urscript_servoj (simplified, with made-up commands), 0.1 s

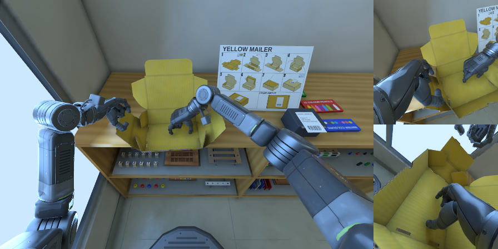R joints 62 11 -63 61 85 -69 -56, 524 29 17, 1 1 -100, -5 100 1, 46, tips 14 3 124, 15 85 126, 6 44 72, -10 41 64, -21 40 58. L joints 22 21 3 120 41 -88 30, 480 207 150, 13 -49 -86, -99 -7 -11, 27, tips 16 -18 106, 16 -76 108, 6 -44 75, -10 -40 66, -22 -40 59. Torso joints 303. Base. Head 0 47. Camera 86 0 571, 66 0 -75, 0 -100 0
right: servoj([1.0906, 0.1929, -1.0980, 1.0607, 1.4904, -1.2005, -0.9827])
right: rq_move(132)
right: set_thumb([0.014, 0.003, 0.124])
right: set_index([0.015, 0.085, 0.126])
right: set_middle([0.006, 0.044, 0.072])
right: set_ring([-0.010, 0.041, 0.064])
right: set_little([-0.021, 0.040, 0.058])
left: servoj([0.3832, 0.3698, 0.0598, 2.0975, 0.7124, -1.5445, 0.5163])
left: rq_move(182)
left: set_thumb([0.016, -0.018, 0.106])
left: set_index([0.016, -0.076, 0.108])
left: set_middle([0.006, -0.044, 0.075])
left: set_ring([-0.010, -0.040, 0.066])
left: set_little([-0.022, -0.040, 0.059])
set_torso([0.303])
set_base([0.000, 0.000, 0.0000])
set_head([-0.0004, 0.8196])

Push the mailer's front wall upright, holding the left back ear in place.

right: servoj([1.0826, 0.1882, -1.1054, 1.0487, 1.4844, -1.1963, -0.9867])
right: rq_move(129)
right: set_thumb([0.015, 0.005, 0.124])
right: set_index([0.015, 0.089, 0.126])
right: set_little([-0.021, 0.040, 0.057])
left: servoj([0.4197, 0.3083, 0.0343, 2.0718, 0.6663, -1.6044, 0.6543])
left: set_little([-0.021, -0.040, 0.059])
